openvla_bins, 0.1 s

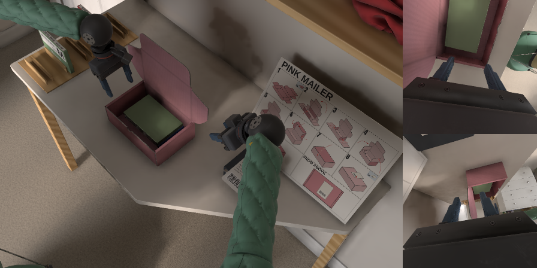R 55 -9 1230, -49 -2 87, -72 58 -39, 45. L -254 -151 1357, 17 65 74, -71 60 -37, 70. Base. Camera 1185, 0 -57 -82

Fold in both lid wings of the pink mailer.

128 128 128 128 128 128 105 117 116 133 119 135 123 162 128 128 128
